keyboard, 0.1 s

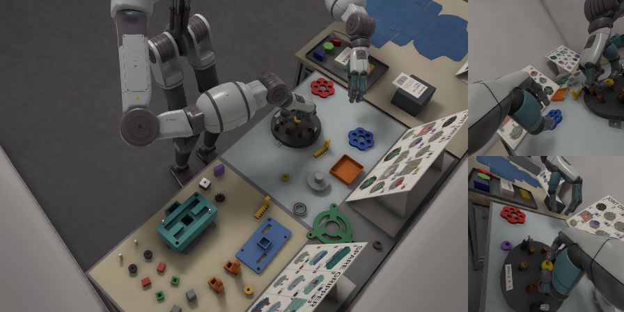R 272 1351 1061, 2 100 0, 99 -2 16, 10, tips 25 36 133, 27 77 135, 9 56 79. L 469 1279 1130, -1 88 -48, 1 48 88, 30, tips 21 -33 153, 30 -83 155, 6 -83 155. Base. Camera 2249, 2 83 56, 100 -3 0

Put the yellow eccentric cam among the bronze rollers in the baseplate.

R> f2 x10
